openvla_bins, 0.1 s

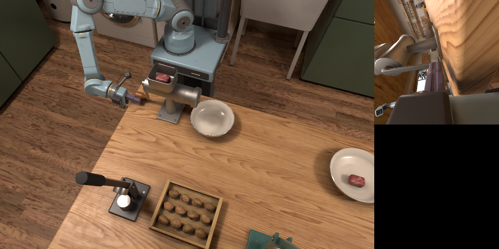R -204 -99 1161, 93 35 -7, -12 48 87, 0. Base. Camera 959, 0 -53 -85

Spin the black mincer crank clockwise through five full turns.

134 111 132 128 128 128 0 128 128 128
